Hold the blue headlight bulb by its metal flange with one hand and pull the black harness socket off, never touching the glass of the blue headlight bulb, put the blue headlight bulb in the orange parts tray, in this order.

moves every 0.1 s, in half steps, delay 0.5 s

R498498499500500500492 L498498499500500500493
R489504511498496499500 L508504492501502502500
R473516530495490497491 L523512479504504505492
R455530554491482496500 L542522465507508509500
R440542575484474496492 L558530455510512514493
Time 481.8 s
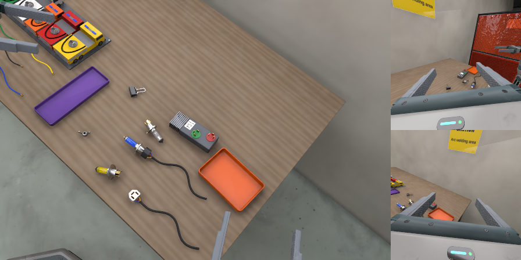C561 R550671292527513595596491474128e525741199 L423673407599511495498476403128e324734373

R431548586482466497500 L568536446512514520500
R427550587480462495491 L574544440515518523493
R426552583478460494500 L575548435515520525500e554482522
R427552579478458494492 L575550435516522527492
R430552576478458494500 L572550438516522529500
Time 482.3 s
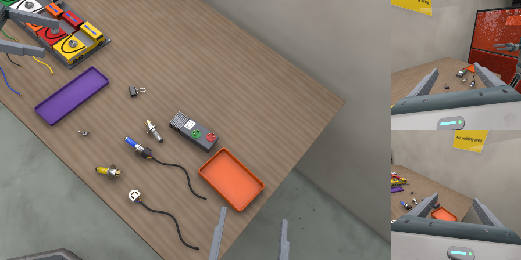C561 R545674298522516596597489480103e526741200 L428675404599514492496478403106e325734373

R433550571478458494491 L567550444516522529493
R434550568478458494500e530468564 L565550444518522528500
R435550566476458494492e528472577 L562550447518522526492
R435552564476458494500e520478588 L560552448516522527500
R436552561478458494492 L559554450516522529493
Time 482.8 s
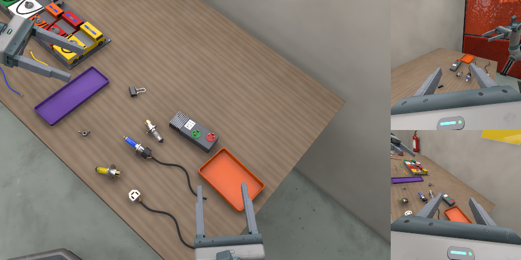C561 R531685316496531595598485509086e531736205 L443685391593532482486486402091e334731377

R436554561478458494500 L558556448516522529500
R436556560478458494496 L558560448518522528497
R438560559477460492500 L559564450518520526500
R436564560477460492500 L557568451518520526500e582484496
R435568558478460494500 L554572456516520527500
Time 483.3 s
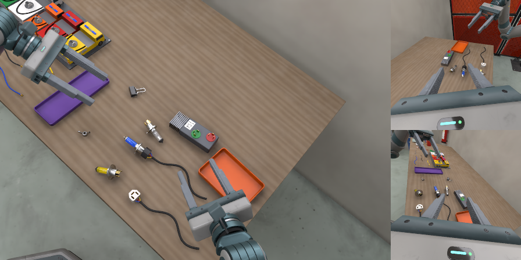C561 R518696331471547583590485540061e538730219 L457696380581552473472494404069e347725382

R435572556478462494500 L549574459515518525500
R439576550480464495500 L540572466512516521500
R445574542484470494500e468510580 L532564472511512516500
R455568533488476495500 L523556479508510512500
R465558522491482496500 L517548485507508509500
